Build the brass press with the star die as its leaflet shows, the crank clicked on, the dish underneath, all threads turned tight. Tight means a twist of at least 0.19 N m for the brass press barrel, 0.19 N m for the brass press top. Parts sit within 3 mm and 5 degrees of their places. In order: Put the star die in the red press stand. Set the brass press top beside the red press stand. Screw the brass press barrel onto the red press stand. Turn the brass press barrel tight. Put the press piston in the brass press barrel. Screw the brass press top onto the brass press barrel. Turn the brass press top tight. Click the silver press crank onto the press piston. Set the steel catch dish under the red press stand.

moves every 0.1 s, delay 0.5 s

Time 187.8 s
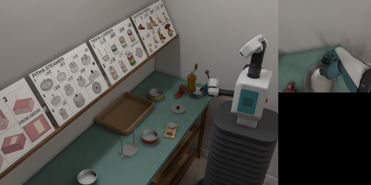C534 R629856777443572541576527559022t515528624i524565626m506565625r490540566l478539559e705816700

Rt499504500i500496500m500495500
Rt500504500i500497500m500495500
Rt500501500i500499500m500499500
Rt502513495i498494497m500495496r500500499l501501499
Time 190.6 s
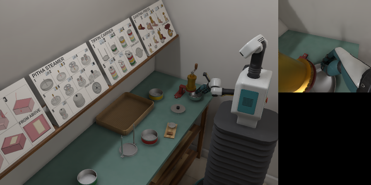C534 R616856766431572508537527589000t514540623i522551625m505552625r490542556l478541551e711812702

hold
Rt502516494i499491496m500492496
Rt499500500i500499500m500499500
Rt500498500i500502500m500502500
Rt500497500i499505500m500504500
Rt501495500i500510500m500507500r500499502l500499502
Rt501494500m500507500r501497503l500499504
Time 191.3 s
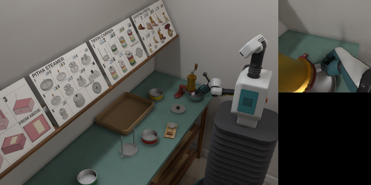C534 R616856766431572508537527589000t514540623i522551625m505552625r490542556l478541551e711812702

Rt501497500i501505500m501504500r500498506l500499503
Ri501501500m501502500r500499504l501499505
R502495497502500499500t500489500i501511500m501512500r500500503
R506487494505500498500t500480500i501520500m500520500r500500502l501499504
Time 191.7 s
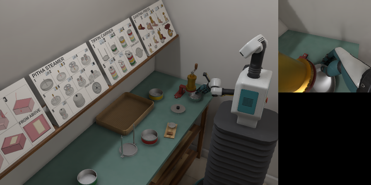C534 R616856766431572508537527589002t514537624i522553625m505555625r490542556l478541551e711812702

R511484488508500497500m500518500r500500502l500500502
R516486481510500496500t500489500r500500502
R520492474511500496500r500500502l500500501
R522498470512500495500r500500502
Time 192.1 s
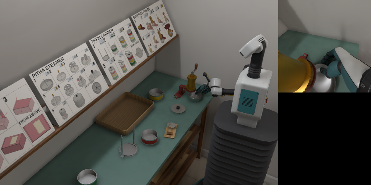C534 R616856766431572507537527589014t515532624i523561625m506561625r490540561l478540555e711812702

R518507472510500496500
R509517479506500498500
R497518489
R485511499
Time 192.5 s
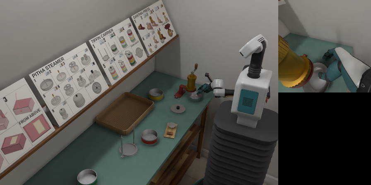C534 R621851762434574515538515591052t515514624i524580625m506581625r490540564l478539559e717810699

R480504505
R479500507
R480499507
R481499507
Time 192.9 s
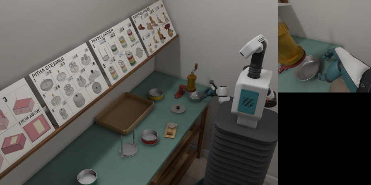C534 R628854751438574526539500592054t515512624i524581625m506581625r490540566l478539560e721815682

R484499506
R487499504
R491498502
hold
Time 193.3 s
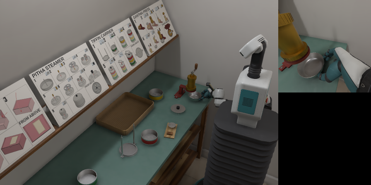C534 R621857752438574526539500592054t515512624i524581625m506581625r490540566l478539560e712821679

R503497498
R509495496
R515491493
R521485491
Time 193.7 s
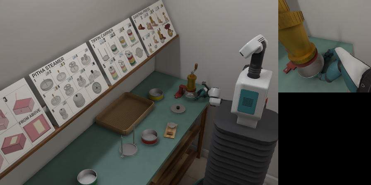C534 R615857755438574525539500592054t515512624i524581625m506581625r490540566l478539560e704824679

R524482490
R524480489
R520482491
R514487493
